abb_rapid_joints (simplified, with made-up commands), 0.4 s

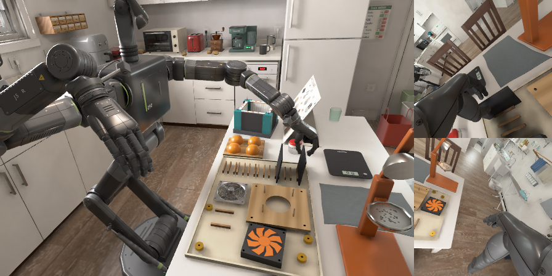R joints 89 108 -50 129 90 -91 41, 277 -457 1159, 0 0 -100, 94 -34 0, 96, tips 15 -12 123, 21 106 124, 4 106 125, -13 107 122, -28 104 102. L joints 85 21 -99 64 57 -55 62, 663 129 883, 0 1 -100, -100 -8 0, 19, tips 14 -29 125, 24 -64 125, 6 -64 126, -10 -40 66, -22 -39 59. Torso joints 307. Base. Camera 600 -840 1452, -31 83 -47, 95 32 -6
T_ROB_R: MoveAbsJ [89.2,108.1,-49.5,128.8,90.0,-91.3,40.8], v10, fine, tool0;
T_ROB_R: g_MoveTo 96.0;
T_ROB_R: Set_thumb [14.9,-12.0,123.1];
T_ROB_R: Set_index [21.1,105.6,124.2];
T_ROB_R: Set_middle [4.0,106.3,125.3];
T_ROB_R: Set_ring [-12.5,106.7,121.6];
T_ROB_R: Set_little [-28.1,104.4,102.2];
T_ROB_L: MoveAbsJ [85.1,21.1,-99.2,63.6,56.5,-55.2,61.6], v10, fine, tool0;
T_ROB_L: g_MoveTo 19.3;
T_ROB_L: Set_thumb [14.5,-29.4,124.5];
T_ROB_L: Set_index [23.5,-63.7,125.1];
T_ROB_L: Set_middle [6.5,-63.6,125.5];
T_ROB_L: Set_ring [-9.8,-40.2,65.8];
T_ROB_L: Set_little [-21.7,-38.7,59.3];
Set_torso [307.3];
Set_base [0.0,0.0,0.0];

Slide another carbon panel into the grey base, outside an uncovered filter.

T_ROB_L: MoveAbsJ [84.6,21.0,-99.3,63.4,56.0,-54.8,61.9], v20, fine, tool0;
T_ROB_L: g_MoveTo 18.1;
T_ROB_L: Set_thumb [15.0,-30.9,124.5];
T_ROB_L: Set_index [23.5,-62.7,125.1];
T_ROB_L: Set_middle [6.5,-62.1,125.5];
T_ROB_L: Set_ring [-9.9,-40.2,65.7];
T_ROB_L: Set_little [-21.5,-38.6,59.2];
Set_base [0.0,0.1,0.0];
